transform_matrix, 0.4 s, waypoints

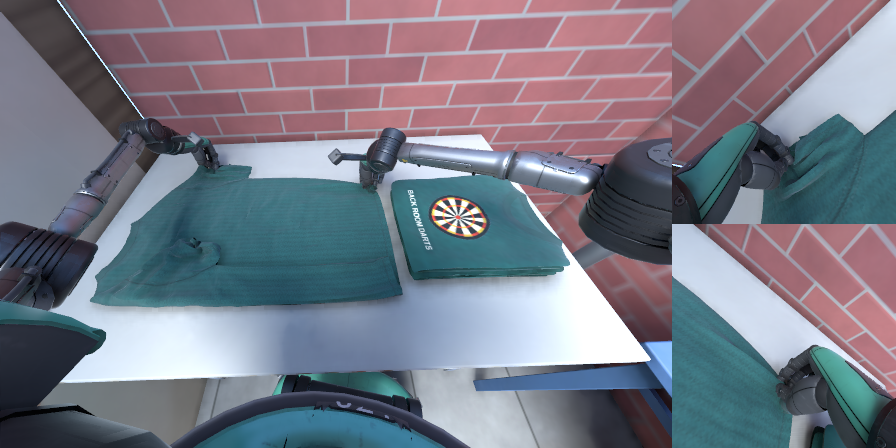R 627 24 818, 1 1 -100, 98 20 1, 0, tips 18 48 121, 22 60 126, 3 53 124, -13 49 122, -27 52 109. L 634 511 821, 5 0 -100, -100 -5 -5, 0, tips 14 -53 118, 22 -53 124, 3 -57 124, -12 -52 122, -27 -54 109. Base. Head 10 45. Camera 140 15 1273, 59 12 -80, 17 -98 -2
right matrix: -0.201 0.979 0.012 0.627 0.979 0.201 0.010 0.024 0.007 0.014 -1.000 0.818; gripper: 0.000; thumb: 0.018 0.048 0.121; index: 0.022 0.060 0.126; middle: 0.003 0.053 0.124; ring: -0.013 0.049 0.122; little: -0.027 0.052 0.109
left matrix: 0.045 -0.998 0.050 0.634 -0.999 -0.045 0.000 0.511 0.002 -0.050 -0.999 0.821; gripper: 0.000; thumb: 0.014 -0.053 0.118; index: 0.022 -0.053 0.124; middle: 0.003 -0.057 0.124; ring: -0.012 -0.052 0.122; little: -0.027 -0.054 0.109
base: 0.000 0.000 0.000
head: 0.175 0.784

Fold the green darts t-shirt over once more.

right matrix: -0.202 0.979 0.026 0.623 0.979 0.202 0.012 0.023 0.006 0.028 -1.000 0.827; thumb: 0.022 0.079 0.100; index: 0.019 0.031 0.112; middle: 0.005 0.043 0.119
left matrix: 0.066 -0.996 0.062 0.629 -0.998 -0.066 0.004 0.510 0.000 -0.062 -0.998 0.843; thumb: 0.021 -0.078 0.101; index: 0.019 -0.034 0.114; middle: 0.005 -0.045 0.119; ring: -0.012 -0.053 0.121
